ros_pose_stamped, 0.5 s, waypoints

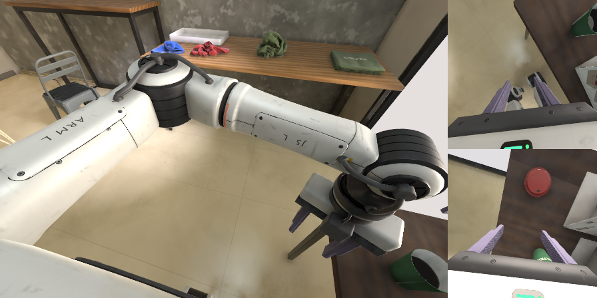R 439 -511 95, 0 0 -100, -99 -11 0, 104. L 310 -129 133, 0 0 -100, -44 -90 0, 64. Base. Camera 147 21 540, 66 18 -73, 27 -96 0
right_pose: {position: {x: 0.4394, y: -0.5114, z: 0.0952}, orientation: {x: -0.746, y: 0.666, z: 0.002, w: 0.001}}
right_gripper: {position: 0.1038}
left_pose: {position: {x: 0.3104, y: -0.1295, z: 0.1334}, orientation: {x: -0.975, y: 0.223, z: 0.001, w: 0.001}}
left_gripper: {position: 0.0642}
base: {forward: 0.0000, left: 0.0000, turn_left: 0.000}

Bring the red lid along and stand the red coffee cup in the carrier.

right_pose: {position: {x: 0.4275, y: -0.6304, z: 0.0603}, orientation: {x: -0.565, y: 0.825, z: 0.001, w: 0.002}}
left_pose: {position: {x: 0.3105, y: -0.1295, z: 0.1332}, orientation: {x: -0.975, y: 0.224, z: 0.001, w: 0.001}}
